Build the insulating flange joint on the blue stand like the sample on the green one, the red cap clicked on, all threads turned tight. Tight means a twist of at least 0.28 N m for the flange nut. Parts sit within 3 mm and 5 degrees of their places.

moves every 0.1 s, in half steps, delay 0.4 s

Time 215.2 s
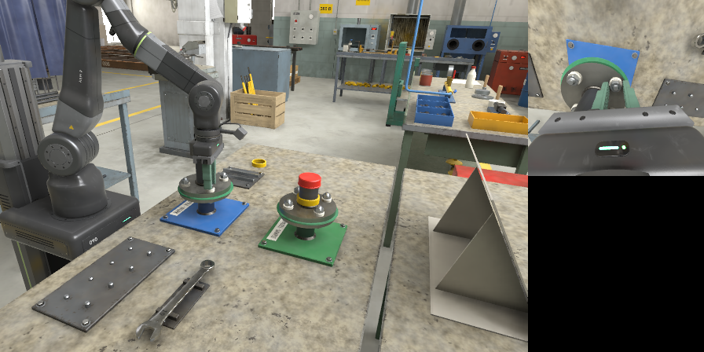C523 R465600466500600500507500400025e398480483

R498500500500382500500
R498500500500382500500
R498498500500382500500
R498498500500382500500
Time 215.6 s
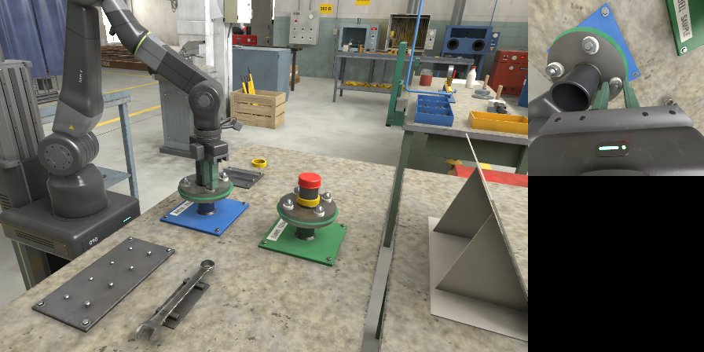C523 R465600466500600500582500443025e398480483

R498500500500386498500
R500500500500400498500
R498498498500420500500
R498498498500454500500
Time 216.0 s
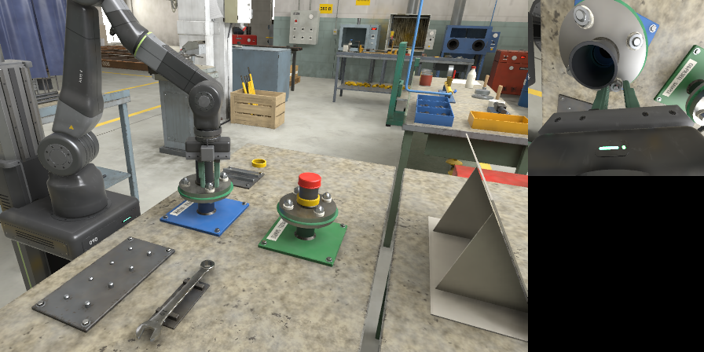C523 R465600466500600501596500529025e398480483

hold
hold
hold
R498500500500500500475
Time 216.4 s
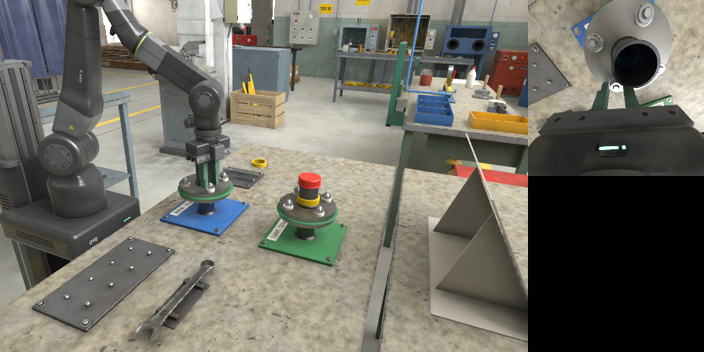C523 R465600466500600500563500577025e398480483

hold
hold
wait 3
R500498498500528500500
R500500500500574500500
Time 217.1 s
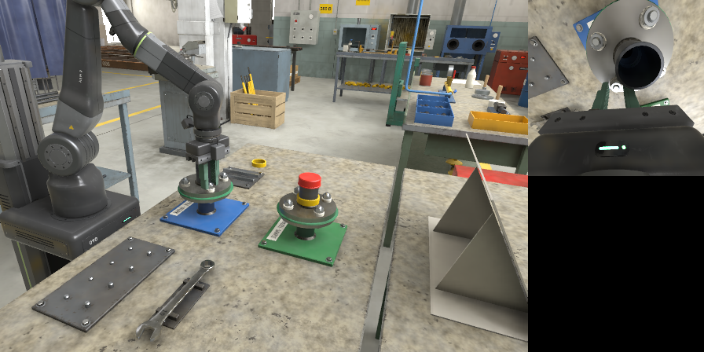C523 R465600466500600500563500578019e398480483

R500500500500606500500
R500500500500616500500
R500500498500618500500
R500500498500618500500
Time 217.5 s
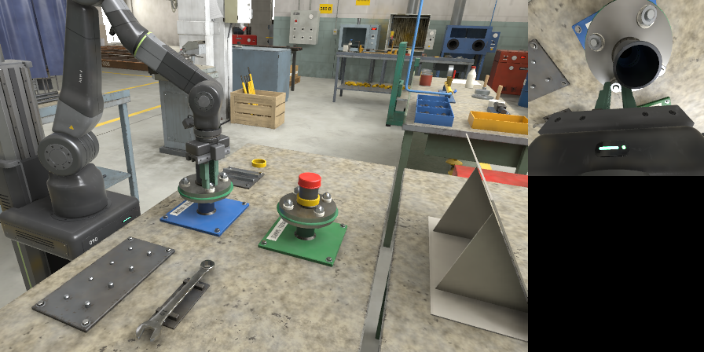C523 R465600466500600500575500566018e398480483

R500498498500616500500
R500498498500616500500
R500498498500618500500
R500498498500618500500
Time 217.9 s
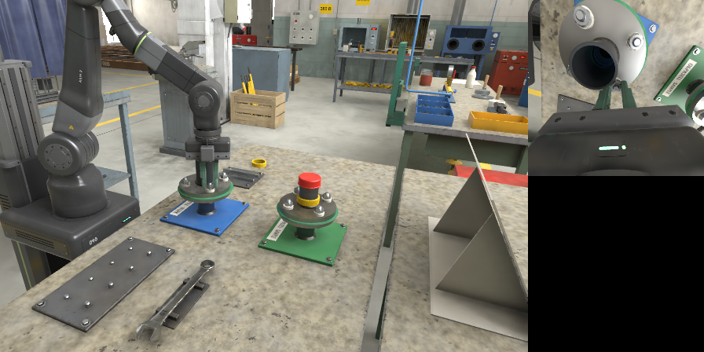C523 R465601466500600500599500484018e398480483

R500498498500618500500
R500498498500618500500
R500498498500616500500
R500498498500616500500
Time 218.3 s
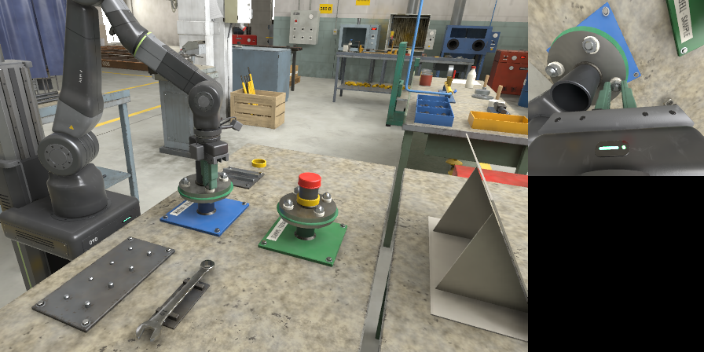C523 R465601466500600500550500413018e398480483

R500498498500618500500
R500498498500618500500
R500498498500618500500
R500498498500618500500
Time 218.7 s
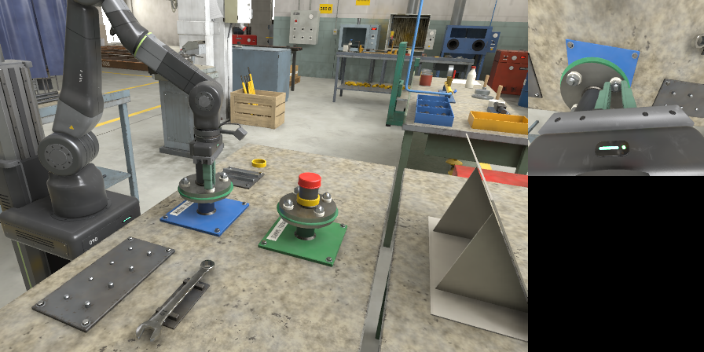C523 R465601466500600500463500407018e398480483

R500498498500618498500
R500498498500616498500
R500498498500616500500
R500498498500618500500
